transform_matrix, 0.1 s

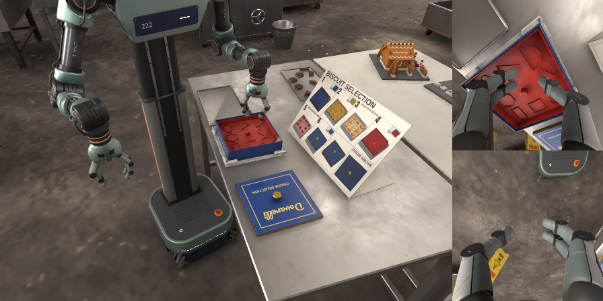R 402 -341 154, 0 0 -100, 0 100 0, 50, tips 0 -34 145, 12 33 146, -12 33 146. L 281 258 100, -4 -3 -100, 79 61 -5, 34, tips 0 26 146, 12 -25 146, -12 -26 146. Base. Camera 1165 -359 822, -67 36 -65, 50 87 -4
right matrix: -1.000 0.001 -0.002 0.402 0.001 1.000 0.000 -0.341 0.002 0.000 -1.000 0.154; gripper: 0.050; thumb: 0.000 -0.034 0.145; index: 0.012 0.033 0.146; middle: -0.012 0.033 0.146
left matrix: -0.610 0.792 -0.036 0.281 0.792 0.609 -0.030 0.258 -0.002 -0.047 -0.999 0.100; gripper: 0.034; thumb: 0.000 0.026 0.146; index: 0.012 -0.025 0.146; middle: -0.012 -0.026 0.146
base: 0.000 0.000 0.000

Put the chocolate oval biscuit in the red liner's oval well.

right matrix: -1.000 0.001 -0.002 0.402 0.001 1.000 0.000 -0.340 0.002 0.000 -1.000 0.154; gripper: 0.049
left matrix: -0.610 0.792 -0.035 0.281 0.792 0.609 -0.030 0.259 -0.003 -0.046 -0.999 0.100; gripper: 0.035; thumb: 0.000 0.027 0.145
base: 0.001 0.003 0.094
